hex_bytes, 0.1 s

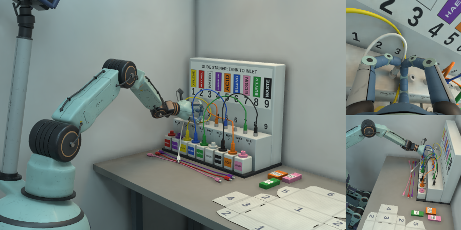R 135 409 1986, 81 19 55, 55 7 -83, 1, tips 0 -14 133, 2 1 132, -7 6 131. Base. Camera 610, 0 21 98, 100 0 0

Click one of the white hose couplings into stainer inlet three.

7C280480E7F1754800E5A800800800800800800800800800800800800
